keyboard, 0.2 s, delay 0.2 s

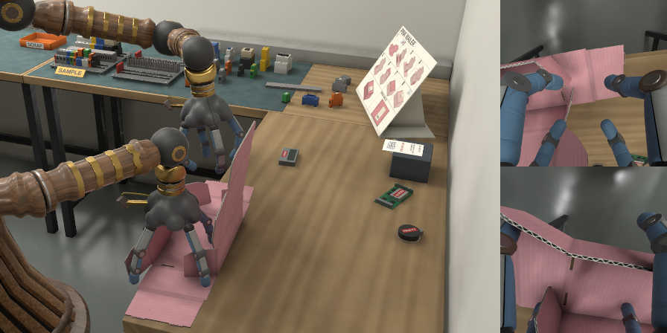R -151 840 1073, 1 100 -1, 73 0 68, 195, tips 0 -110 179, 110 0 179, 1 111 179, -109 0 180. L -79 727 1339, 12 99 -6, -35 10 93, 90, tips 0 55 179, 54 0 179, 0 -55 179, -55 0 179. Base. Camera 1707, 1 49 87, 100 -2 0

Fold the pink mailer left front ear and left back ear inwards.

R> x9 ring -1 0 -1 L> a1 x1
